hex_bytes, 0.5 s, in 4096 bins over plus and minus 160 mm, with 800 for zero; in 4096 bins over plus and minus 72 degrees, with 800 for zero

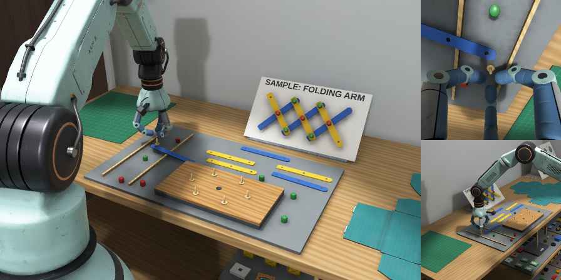R -167 570 1098, 0 100 -1, -72 0 69, 15, tips 0 -16 132, 13 8 133, -13 8 133. Base. Camera 618, -1 47 88, 100 1 0

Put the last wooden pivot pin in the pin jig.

7FA8018DB7FC8017FEE56800800800800800800800800800800800800
